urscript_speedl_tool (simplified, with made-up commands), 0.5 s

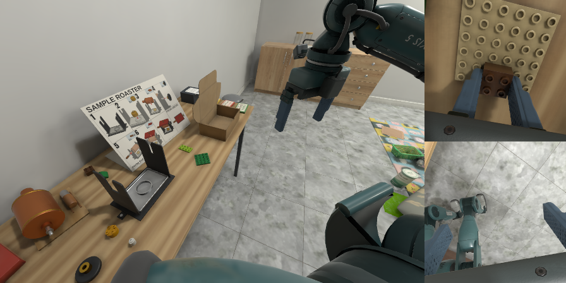R 213 216 333, 0 100 0, 93 0 37, 110. L -679 524 -144, 0 100 -1, 90 0 -44, 31. Base. Camera 548, 0 65 76, 100 0 0

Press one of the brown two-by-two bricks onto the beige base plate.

right: speedl(in_tool([0.000, 0.000, 0.000, 0.00, 0.00, 0.00]), a=5)
right: rq_move(0)
left: speedl(in_tool([0.000, -0.002, 0.003, -0.14, 0.00, 0.00]), a=5)
left: rq_move(255)
set_base([0.000, 0.000, 0.000])
